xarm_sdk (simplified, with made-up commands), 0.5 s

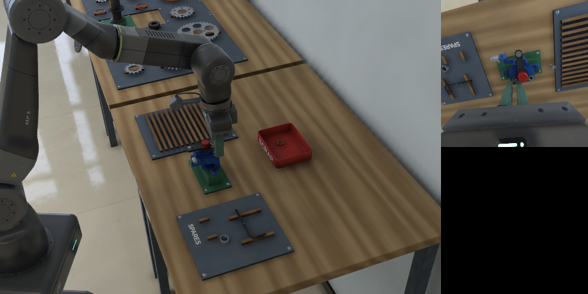R 530 180 83, 0 0 -100, -30 95 0, 8. Base. Camera 662 -853 941, -9 77 -63, 100 8 -5
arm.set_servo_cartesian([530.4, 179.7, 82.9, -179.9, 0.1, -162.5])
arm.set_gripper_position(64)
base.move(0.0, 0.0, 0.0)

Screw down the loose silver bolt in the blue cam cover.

arm.set_servo_cartesian([528.8, 172.4, 82.1, -180.0, 0.4, -226.2])
arm.set_gripper_position(0)
base.move(0.0, 0.2, 0.0)
